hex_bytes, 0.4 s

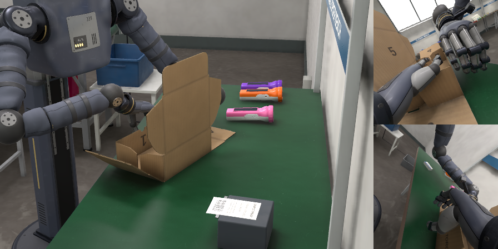R -142 678 1652, 23 96 17, 51 -26 82, 50, tips 15 14 124, 21 79 125, 4 80 125, -12 80 122, -28 82 110. L -44 702 1597, -41 86 -30, 39 47 79, 45, tips 70 -89 69, 27 -143 97, 4 -154 102, -17 -145 97, -39 -125 83. Base. Camera 1478, 0 37 93, 100 1 0

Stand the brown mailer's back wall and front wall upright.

8008008008008008007A58008008008008008008008008008008008008008008008008008008067E78178607AD7E87FD800800800800800800800800800800800800800800800
